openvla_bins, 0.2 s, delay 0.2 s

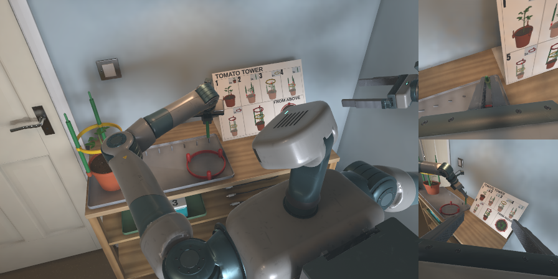R 479 -155 1007, -67 -8 74, 64 -56 52, 128. L -9 -79 1291, 0 26 96, 100 -8 2, 12. Base. Camera 881, -5 -77 -63

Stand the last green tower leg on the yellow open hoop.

128 128 128 128 128 128 255 102 124 99 127 120 123 0 128 128 128
